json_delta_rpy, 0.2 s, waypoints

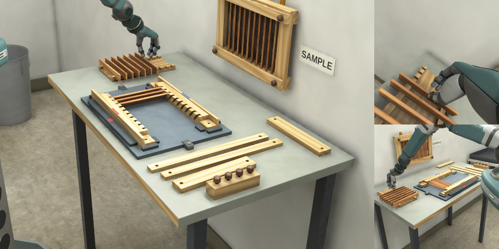R 645 -388 49, 12 10 -99, 68 -73 0, 13, tips 15 33 124, 22 60 125, 4 61 126. Base. Camera -1264 -961 763, 87 18 -46, 22 -98 1

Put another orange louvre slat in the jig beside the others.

{"arm": {"position": {"x": 0.0, "y": 0.0, "z": -16.0}, "rotation": {"roll": 0.1, "pitch": -0.1, "yaw": -0.2}, "thumb": {"thumb_x": -0.5, "thumb_y": 0.2, "thumb_z": 0.2}, "middle": {"middle_x": 0.0, "middle_y": 0.3, "middle_z": 0.2}}, "base": {"forward": 0.0, "left": 0.0, "turn_left": 0.1}}
